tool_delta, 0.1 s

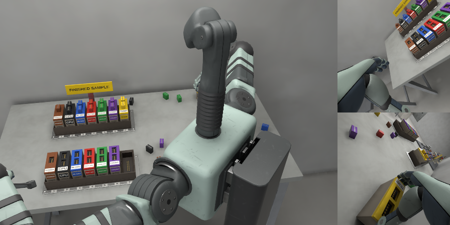R 185 957 1331, 1 100 0, -84 1 -54, 81, tips 12 -23 96, 17 102 96, 3 100 99, -10 102 95. L -446 799 588, 0 100 0, 41 1 -91, 81, tips 13 27 93, 18 -105 93, 4 -106 95, -11 -106 91. Base. Camera 1873, 0 64 77, 100 0 0

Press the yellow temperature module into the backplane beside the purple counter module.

R500500504500500500500t500500500i500495503m500495503r500496503 L500500500t500500499i500499500m500500500r500500500 B500500500
